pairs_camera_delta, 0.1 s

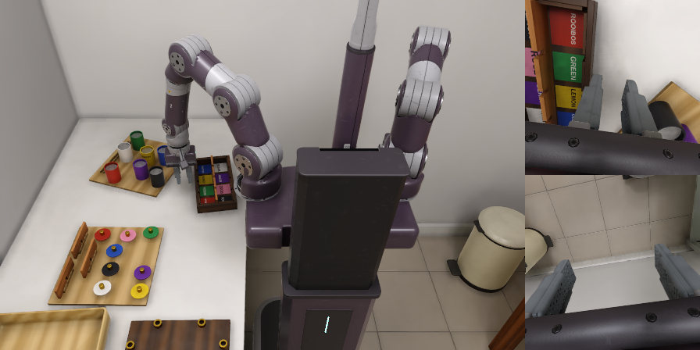R 445 -31 1480, -1 75 67, -100 0 -2, 94. L -261 12 1454, 0 74 67, -99 8 -9, 26. Base. Camera 1072, 1 -74 -67

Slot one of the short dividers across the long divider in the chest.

R: position x=+0 y=+0 z=+0 rotation rx=+0.1 ry=+0.0 rz=+0.0 | L: position x=-37 y=+28 z=-36 rotation rx=-0.3 ry=+0.4 rz=+1.0 | base forward=+0 left=+0 turn_left=+0.0
